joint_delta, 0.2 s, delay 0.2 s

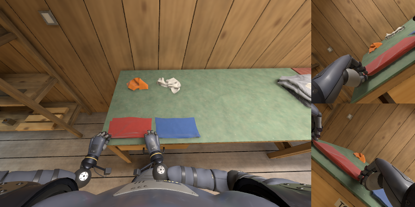R joints 10 22 -83 108 -64 -67 87, 358 52 826, 61 18 -77, 73 22 64, 0, tips 13 41 124, 22 52 125, 3 54 126, -13 55 122, -28 54 110. L joints 18 71 -96 119 -72 -71 130, 351 286 826, 64 -5 -77, -77 6 -64, 0, tips 15 -40 124, 22 -54 126, 3 -54 125, -13 -54 122, -28 -55 110. Torso joints 748. Base. Head 0 52. Camera 125 0 1453, 62 0 -79, 0 -100 0

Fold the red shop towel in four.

R497502499505498498497524t502486500i499514500m501512499r501511499l500513499 L497503499504497497500524t500513500i499489499m501487501r500488500l501487499 B500500500
